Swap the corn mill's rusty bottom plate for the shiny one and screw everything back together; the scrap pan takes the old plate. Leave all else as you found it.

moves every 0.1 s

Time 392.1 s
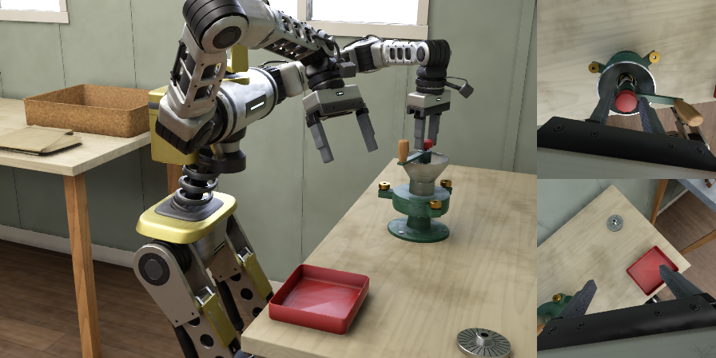C519 R538586535531586461422500438110e477519503 L592602609500600500427500432045e566557676

L500500500500500500478
hold
hold
hold
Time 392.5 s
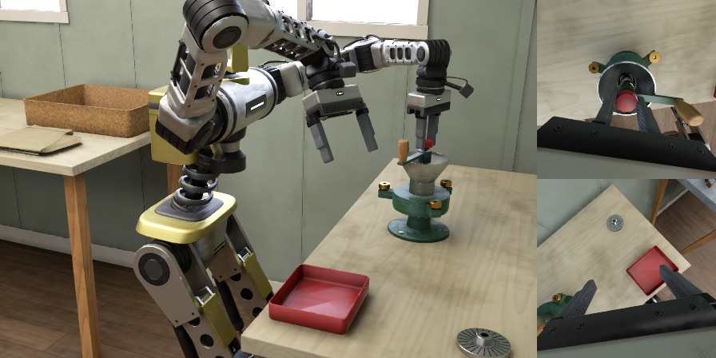C519 R538586535531586461422500438110e477519503 L592602609500600500427500432035e566557676

L500500500500488500500
L500500500500468500500e499496500
L500500500500454500500
L500500500500450500500
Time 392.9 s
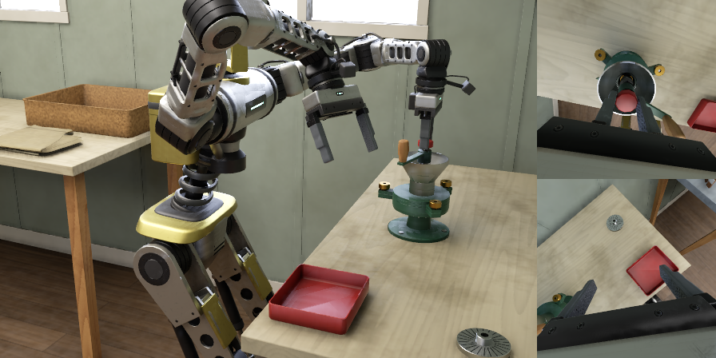C519 R538586535531586461422500438110e477519503 L592602609500600500470500405035e566556676

L500500500500449500500e498494500
L500500500500449500500
L500500500500449500500
L500500500500449500500e499494499
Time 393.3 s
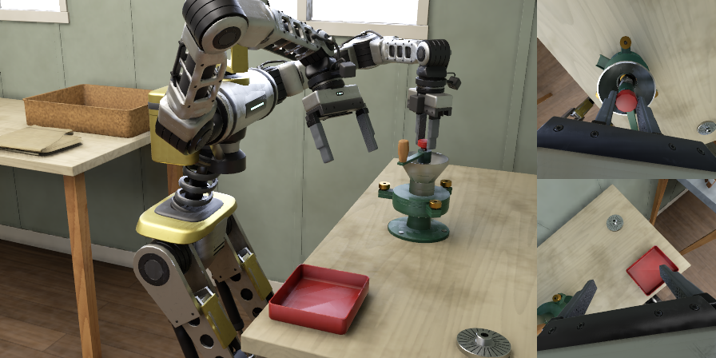C519 R538586535531586461422500438110e477520503 L592602609500600500546500411035e565554676

L500500500500450500500
L500500500500450500500
L500500500500449500500e498494499
L500500500500449500500
